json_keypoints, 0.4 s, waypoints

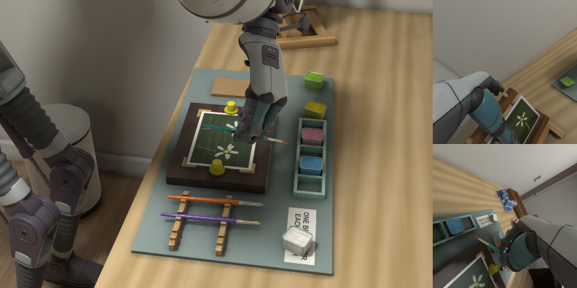R 630 -146 127, -33 -23 -92, 50 -86 3, 2, tips 21 46 153, 34 68 155, 9 69 155. L 636 472 222, 0 0 -100, -100 0 0, 119, tips 21 13 152, 30 -130 154, 6 -130 154. Camera 833 -976 781, -23 74 -63, 96 29 -1
{"right": {"points": [669.6, -119.0, 237.2, 624.5, -136.7, 126.8, 635.5, -155.4, 127.5], "thumb": [21.3, 46.5, 152.7], "index": [33.7, 68.5, 154.7], "middle": [8.6, 68.6, 154.8]}, "left": {"points": [636.3, 472.0, 342.1, 566.6, 472.2, 222.3, 705.6, 472.3, 222.0], "thumb": [21.3, 13.5, 151.9], "index": [29.9, -129.6, 153.6], "middle": [5.7, -130.1, 154.5]}}

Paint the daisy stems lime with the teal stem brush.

{"right": {"points": [700.1, -9.6, 240.3, 638.7, -35.7, 140.0, 651.1, -51.3, 138.5], "thumb": [23.3, 61.0, 148.1], "index": [32.1, 60.6, 151.9], "middle": [8.1, 61.1, 151.5]}, "left": {"points": [636.1, 472.4, 342.1, 566.5, 472.4, 222.1, 705.5, 472.4, 222.0]}}
